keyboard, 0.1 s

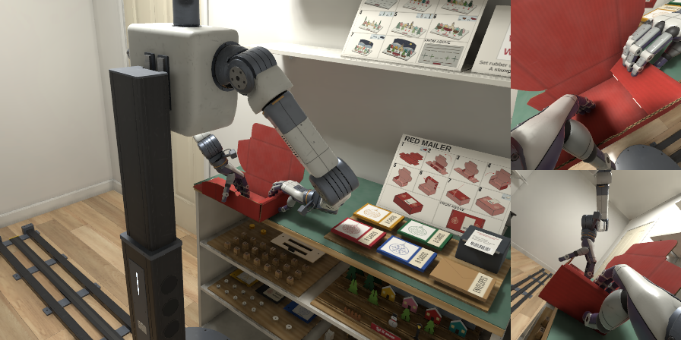R 101 678 1287, -49 74 46, -54 -67 50, 45, tips 15 16 124, 20 77 126, 4 76 125, -13 79 121, -28 80 109. L -49 697 1348, 6 94 -33, -71 -19 -68, 96, tips 15 12 123, 21 -105 124, 4 -104 126, -12 -107 122, -28 -104 102. Base. Camera 1590, 1 40 92, 100 -4 0

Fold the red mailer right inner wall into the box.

R> d1 f1 s1 k1 l2 x2 index 1 0 0
